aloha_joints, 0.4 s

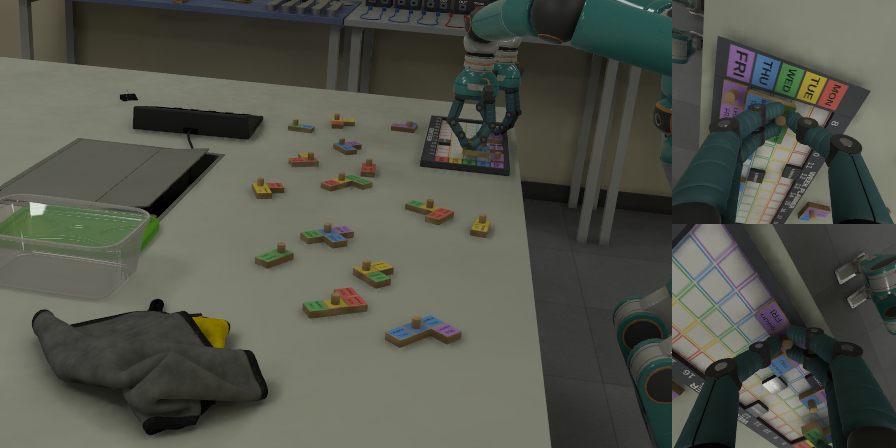R joints 104 88 -76 119 96 -80 -91, 453 -274 37, -3 2 -100, -84 55 3, 4, tips 0 -11 146, 12 11 147, -12 9 147. L joints 133 27 -96 77 -73 76 88, 519 -78 52, 1 1 -100, 97 23 1, 2, tips 0 10 146, 12 -8 147, -12 -10 147. Torso joints 333. Base. Camera 615 1740 539, 9 -93 -36, -99 -12 7
[2.323, 0.469, -1.669, 1.336, -1.271, 1.324, 1.530, 0.01, 0.000, 0.010, 0.146, 0.012, -0.008, 0.147, -0.012, -0.010, 0.147, 1.821, 1.533, -1.320, 2.085, 1.670, -1.396, -1.588, 0.03, 0.000, -0.011, 0.146, 0.012, 0.011, 0.147, -0.012, 0.009, 0.147, 0.333, 0.000, 0.000, 0.000]

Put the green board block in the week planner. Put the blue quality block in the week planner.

[2.322, 0.471, -1.668, 1.339, -1.273, 1.321, 1.529, 0.00, 0.000, 0.008, 0.145, 0.012, -0.006, 0.146, -0.012, -0.008, 0.146, 1.863, 1.550, -1.284, 2.083, 1.724, -1.455, -1.594, 0.13, 0.000, -0.017, 0.146, 0.012, 0.016, 0.147, -0.012, 0.017, 0.147, 0.333, 0.000, 0.000, 0.000]
